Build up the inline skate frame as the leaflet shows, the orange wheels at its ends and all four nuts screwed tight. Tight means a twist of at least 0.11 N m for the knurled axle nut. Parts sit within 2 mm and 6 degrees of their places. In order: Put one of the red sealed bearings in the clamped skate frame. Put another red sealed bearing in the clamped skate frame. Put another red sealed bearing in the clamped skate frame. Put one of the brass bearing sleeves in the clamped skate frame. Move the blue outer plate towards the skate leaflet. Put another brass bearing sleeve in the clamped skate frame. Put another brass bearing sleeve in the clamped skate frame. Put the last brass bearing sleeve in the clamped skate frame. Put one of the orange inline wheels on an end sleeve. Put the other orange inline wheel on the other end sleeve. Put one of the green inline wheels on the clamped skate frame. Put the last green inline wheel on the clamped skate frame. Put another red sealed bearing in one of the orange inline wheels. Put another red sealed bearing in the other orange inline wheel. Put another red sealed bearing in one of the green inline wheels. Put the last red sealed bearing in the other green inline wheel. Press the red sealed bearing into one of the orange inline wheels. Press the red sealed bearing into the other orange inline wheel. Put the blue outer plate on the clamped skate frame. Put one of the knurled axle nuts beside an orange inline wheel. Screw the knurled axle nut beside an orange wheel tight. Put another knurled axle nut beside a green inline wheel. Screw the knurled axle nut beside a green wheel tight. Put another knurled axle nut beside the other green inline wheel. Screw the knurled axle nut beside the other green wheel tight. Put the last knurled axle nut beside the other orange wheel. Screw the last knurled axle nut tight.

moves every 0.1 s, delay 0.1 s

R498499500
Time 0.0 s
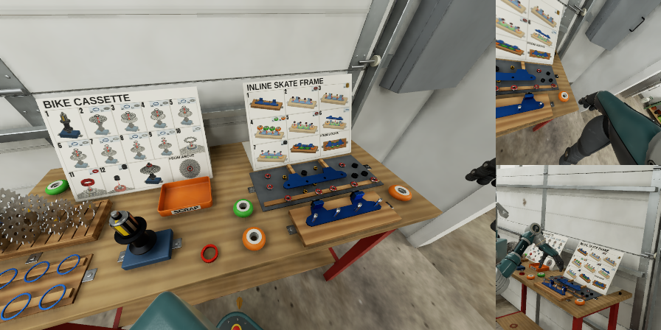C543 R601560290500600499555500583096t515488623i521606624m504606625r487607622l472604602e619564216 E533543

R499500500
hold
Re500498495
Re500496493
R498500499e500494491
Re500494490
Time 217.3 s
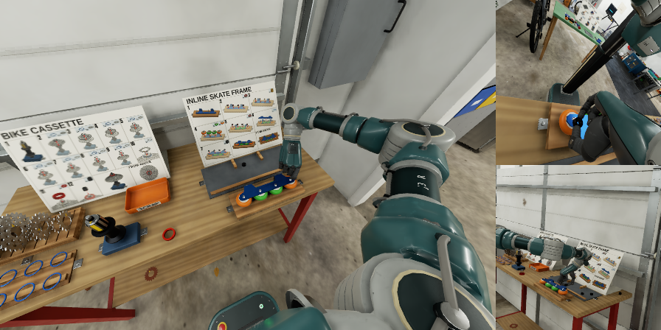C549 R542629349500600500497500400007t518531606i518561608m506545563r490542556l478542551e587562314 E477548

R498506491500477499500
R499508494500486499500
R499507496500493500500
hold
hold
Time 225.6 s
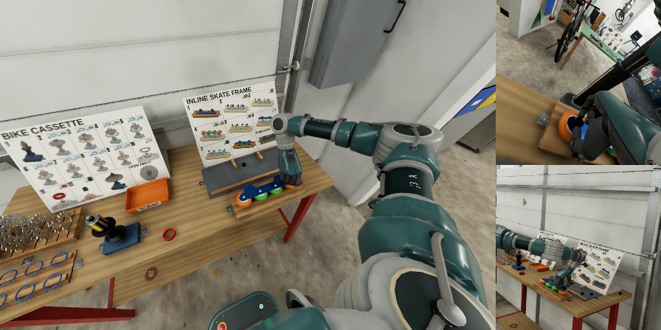C549 R541633346500600499521499402009t517529606i518563608m506544574r490540566l479539560e585564315 E477548

R500500500501543500500t501511495i502488494l501500497
R500499500501554500500m500500497r500500497l501501497e524498481
R500499500501556500500t501511496i502488495m500500497r500500497l501501497
R500499500500557500500m500500497r500500497
R500500499500557501500m500500497r500500497l500500498
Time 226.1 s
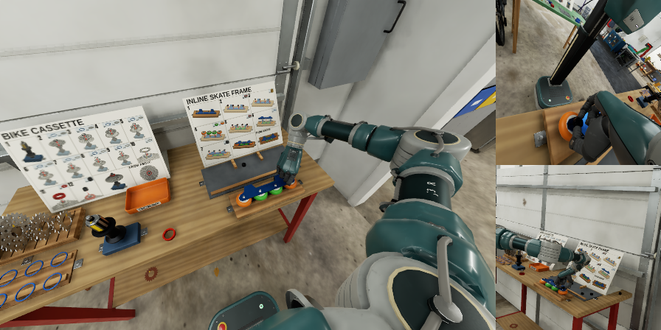C549 R541633347501600500452501412006t517532606i518562607m507544570r490540562l479540556e594563308 E477548

R501500499501557501500t502511495m500500497r500501497l500500498
R501500499501556500500
R501500498501555500500m500500497r500501498l500501498
R501500498501554500500
R500500498501547500500
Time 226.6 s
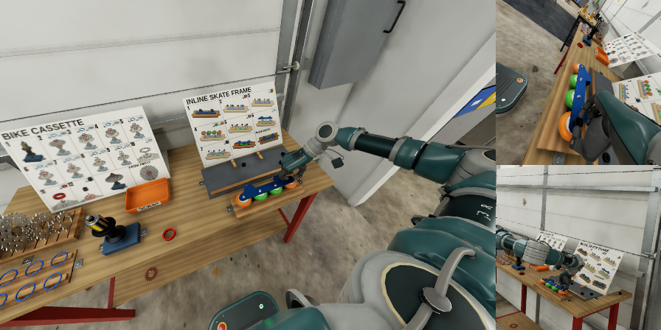C548 R542633348501600500400501504006t517532606i518561608m507544564r490541558l479541552e611559286 E477548

R500500497500539500500m500501499r499501499l500501499
R500501497500535500500
R499501497501534500500
R499500497501533500500
R499500497500532500500
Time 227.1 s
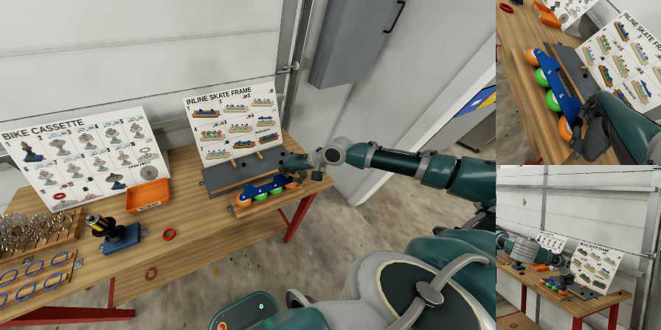C548 R543633348502600500425501567006t517532606i518561608m507545563r490542556l478542551e615557278 E477548

R499500497500532500500
R498500497500535500500
R498500497501538500500
R498500497501541500500
R498500497500547499500
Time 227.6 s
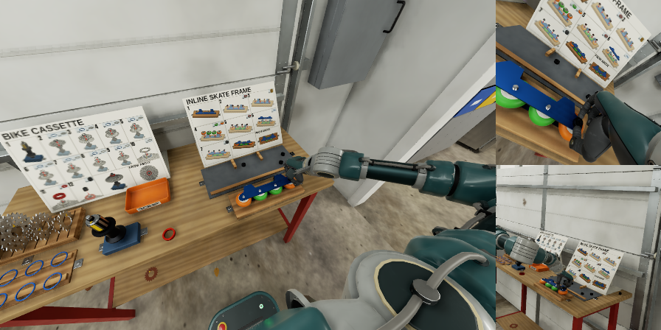C548 R543633347501600500472500596006t517532606i518561608m507545563r490542556l478542551e614557280 E477548

R498500498500553499500e477512542
R497500498500556499500
R497500498500557499500
R497500498500557499500e464511543
R497500499500549499500
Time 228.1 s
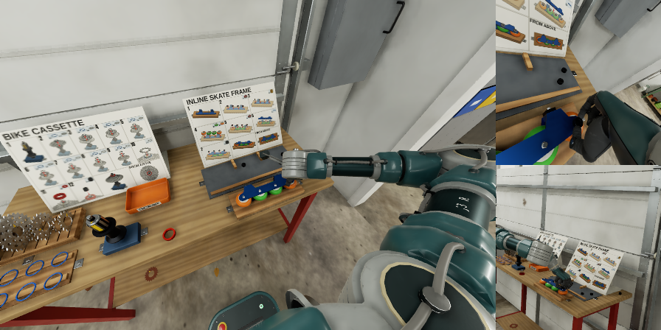C548 R543634346501600500561500579006t517532606i518561608m507545563r490542556l478542551e602564299 E477548

R498500499500529499500
R498500499
hold
hold
R498500500500499500500t502507497i502492496
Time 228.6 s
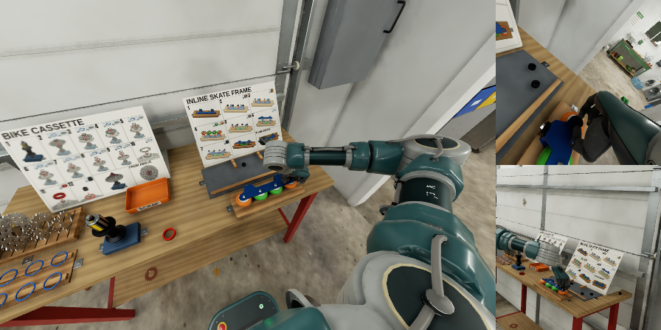C548 R543633346501600500590499544006t517532606i518561608m507545563r490542556l478542551e593566308 E477548

R498500500500495500500t500502499i500498499
R499500500500476500500t500499500i500501500
R499500500500455500500t500498500i500501500
R500499499500445500500t500497501i500501500
R500499499500443500500t500497501i500502500
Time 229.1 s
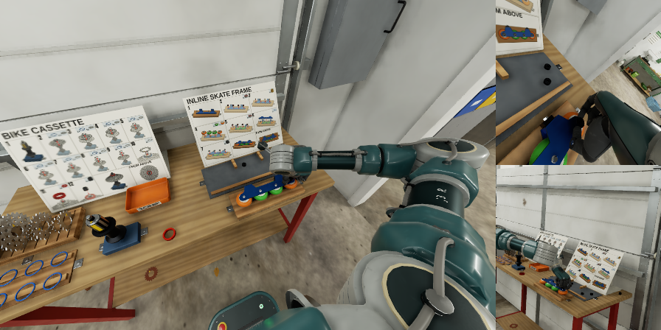C548 R543633346501600499563500577009t517530606i518563608m507545563r490542556l478542551e603563298 E477548

R500499499500443500500t499496500i499504500
R500499499501444500500t500498499m500499503r500500502l500499501
R499499499501450501500i500502499m500499506r500499504l500499503
R499499500500457501500t501500500m500500506r500499503l500499503
R499499500500462501500m500500506r500499506l501499505
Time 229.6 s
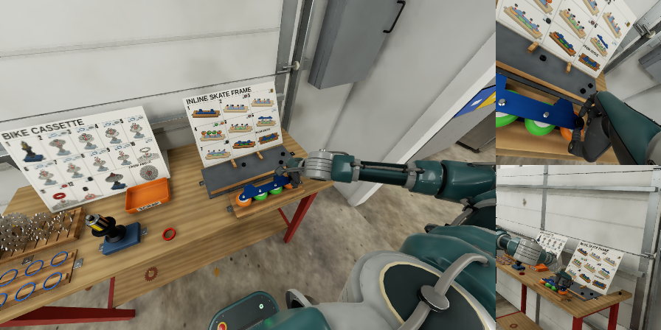C548 R543634347502600500473501596014t517527606i517567608m507544567r490541559l478541553e614558280 E477548

R499499500500465501500m500500505l500500503
R499499500500467501500r500499505l500500503
R499499500500469501500m500500502r500500502
R499499500501468501500r500500501
R499500499500467500500r500500501l501500501
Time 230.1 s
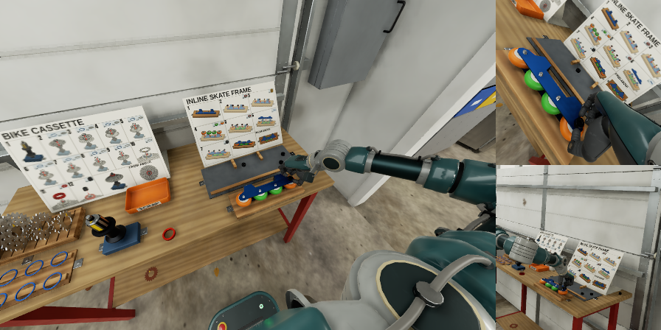C548 R543634347501600500423501564014t517526606i517567607m507544574r490540565l478540558e614557279 E477548

R498499499500466500500
R497499499500463500500
R497499499500456500500l500499501
R498499498500450501500
R498499498500446501500e476506539
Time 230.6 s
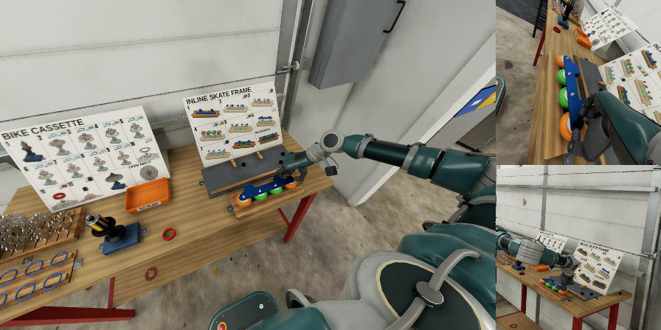C548 R542633348501600501400501499014t517526606i517567607m507544574r490540566l478540559e609561290 E477548

R498500498499444500500
R498498499500443499500
R499500497500443499500
R500500497500443499500e466504534
R500500497500443498500
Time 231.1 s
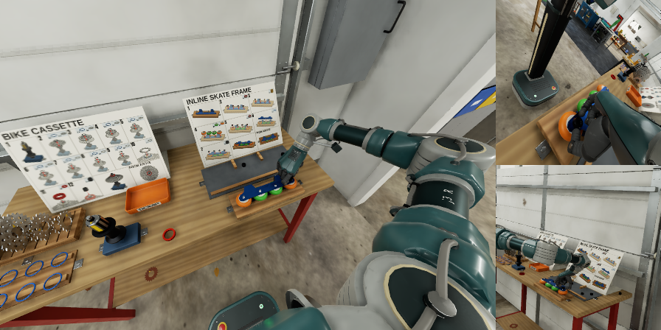C549 R541634347499600501439500421014t517526606i517567607m507544574r490540566l478539559e597564305 E477548

R500499498500443498500
R500499498500446499500
R500499498500465499500e485499511
hold
R501500499
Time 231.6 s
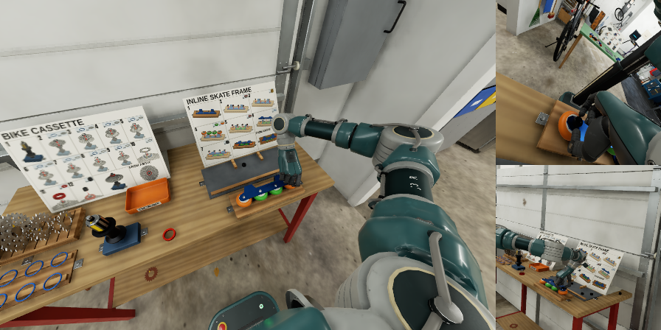C549 R541634346499600499525499403014t517526606i517567607m507544574r490540566l478539559e585564315 E477548

hold
hold
hold
Rt500505500i500495500
R499500499501502499500
Ri500495500
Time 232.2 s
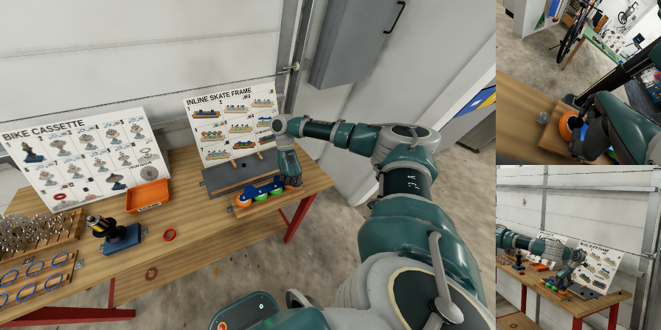C549 R542634346501600500525500403009t517530607i518564608m507544574r490540566l478539559e584564315 E477548

R500499499500502500500t500502500i500500501
R500499499500503500500t500499499i500498499
R500500499500507500500t500504497i501493496m500500498r500500497l501500498
R499500499500524500500t501509495i502489494m500500497
R499499499501543500500t501510496i502489495m500500497r500500497l501501497
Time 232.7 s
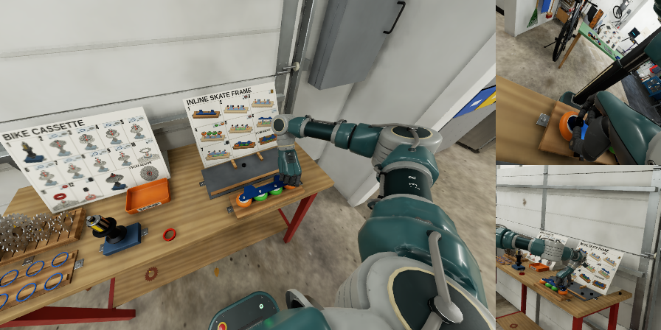C549 R542634346501600500516500401006t517531605i518562607m507544573r490540565l479539558e585565315 E477548

R500499500501554500500t502511496i502488495m500500497r500500497e525498480
R500499500501556501500m500500497r500500497l501500498
R500499500500556501500t502511495i502488494m500500497r500500497l500500498
R500500499500556501500m500500497r500500497l500500498
R500500499501556500500
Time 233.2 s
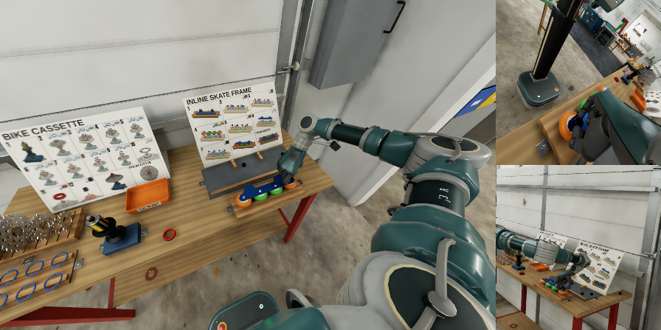C549 R542634347501600500421501439006t518532606i518561608m507544567r490540560l479540554e600563301 E477548

R500500499501556500500m500500497r500501497l500501498
R501500498501555500500
R501500498501553500500
R500500498501546500500m500501498r500501499l500501499
R500500498501539501500
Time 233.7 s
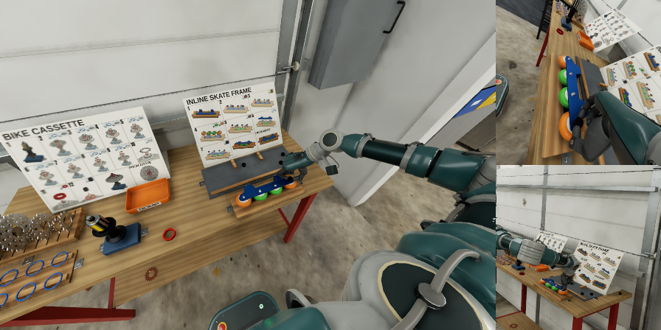C548 R542634348502600500402502522006t518532606i518562608m507544564r490541557l478541552e611560286 E477548

R499500497501535500500
R499500497500533500500r500501499l500500499e506498488
R499500497500532500500
R499500497500531500500
R499500497500532500500
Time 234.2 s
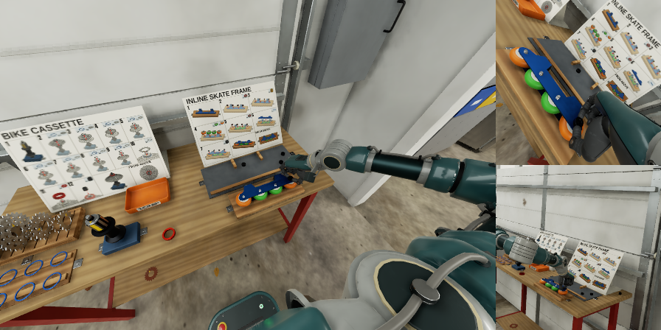C548 R543633347501600500437501578006t517532606i518562608m507545563r490542556l478542551e615556278 E477548

R498500497500534500500
R498500497500537499500
R498499498501540499500
R498499498501547500500
R498500498500553500500e479511540
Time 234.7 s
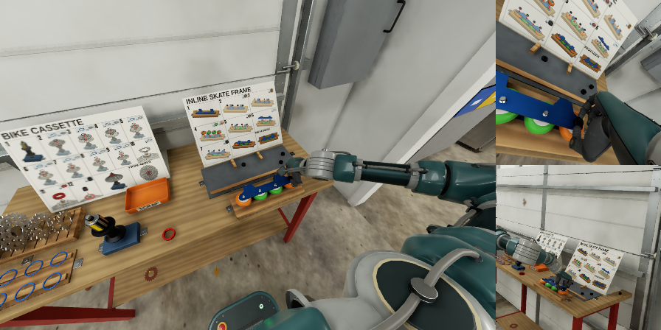C548 R543633347501600500503500600006t517532606i518562608m507545563r490542556l478542551e611560285 E477548

R498500498500556499500
R498499498500556499500
R498500498500556499500e463512543
R498499499499551499500
R498499499499532498500
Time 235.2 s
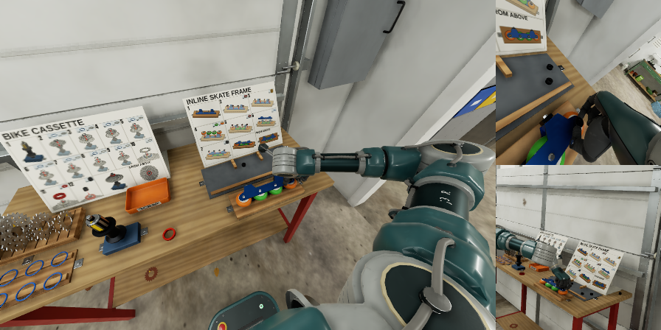C548 R543634346500600501580499560006t517532606i518562608m507545563r490542556l478542551e599565303 E477548

hold
hold
Rt502510495r499501500
R499499499500499500500t501505498i501494498
R499499499500494500500t499500500i500500501r500499500
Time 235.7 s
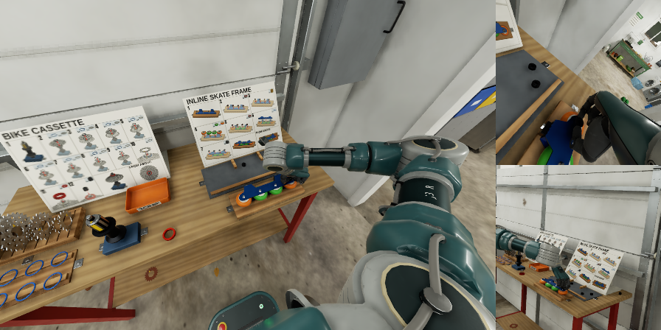C548 R543634346501600500590499544006t517532606i518562608m507545563r490543556l478542551e593567308 E477548

R499499500499476500500t500499500i500501500r501499500
R500500500499456499500t500498500i500502499
R501499499500445500500t500497501i500502499
R501499498500443500500t500496501i500503500
R500499499500443500500t500496500i500503500
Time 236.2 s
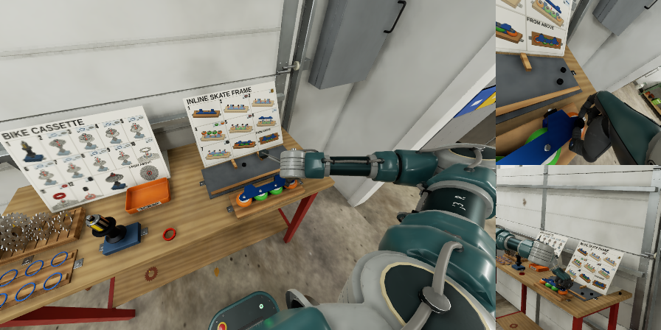C548 R543634347501600500546500589011t517529607i518564608m507545563r491542556l478542551e603564298 E477548

R499500500500444500500t500498499m500499502r500500502l500499501
R499499500500450500500m500499506r499499504l500499503
R500499499500457500500l501498506
R499499499500462501500t501500500m500500506r500499506
R499499500500465501500m500500506l500500502
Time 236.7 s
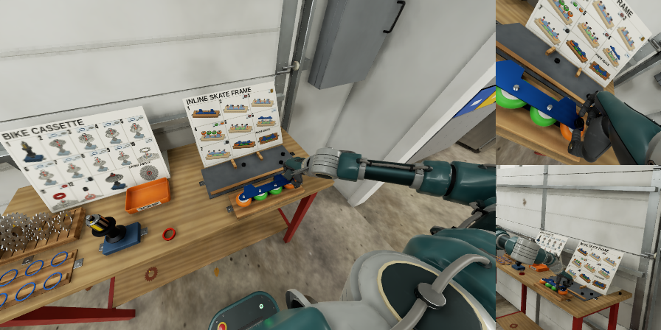C548 R542634347502600500460501592014t517526606i518567608m507544568r490541560l478540555e614558280 E477548

R499499500500467501500r500499505l500500502
R499499500500468501500r500500502l501499502
R499500499500468500500r500500502l501499503
R499500499501467500500
R498500499500466500500
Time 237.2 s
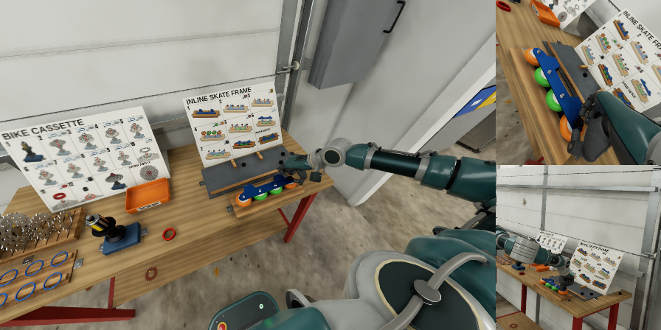C548 R542634347502600500416501554014t517526606i518567608m507544574r490540566l479539559e614557279 E477548

R498499499500464501500
R497498499500457501500
R498499499500449500500
R498499498500445500500
R498499498499444500500e471506541
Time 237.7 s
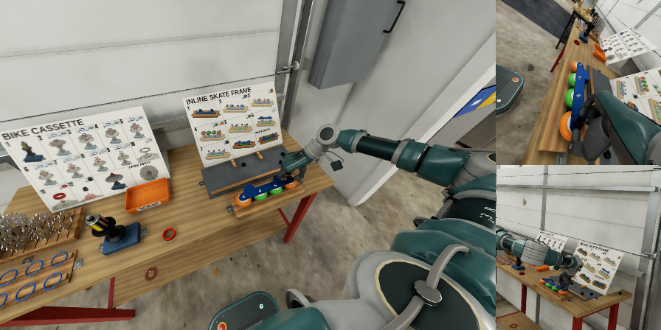C548 R542634347500600501405501470014t517526606i518567608m507544574r490540566l479539559e606563293 E477548

R498499498499443499500
R499498498500443499500e466502538
R500501497500443499500
R500500497500443499500
R500500497500443498500e471501524
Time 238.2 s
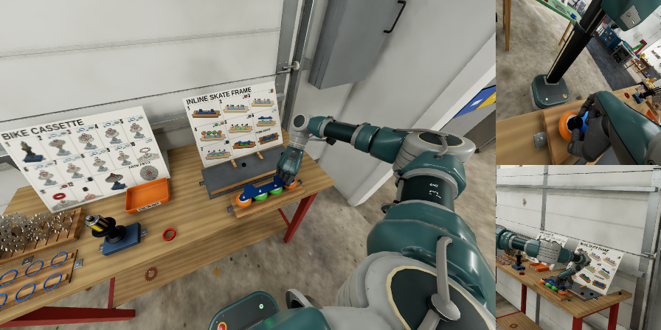C549 R541634346499600500476500403014t517526606i518567608m507544574r490540566l479539559e590564310 E477548

R500500498500447498500
R500499499500466498500
R501499498500486498500
R501500499501497499500
R500500499
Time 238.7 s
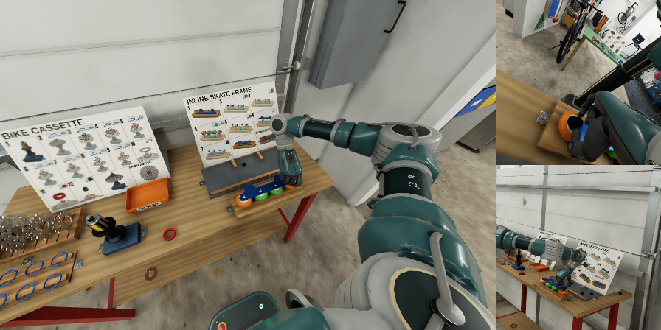C549 R542634346500600499527499404014t517526606i518567608m507544574r490540566l479539559e584564315 E477548

Rt500503500i500497500
R499499499500501500500t500505500i500495500
R500500499500502500500i500495500
R500500499501503500500t500503500i500495500
R500500499501503500500t500502500i500501500
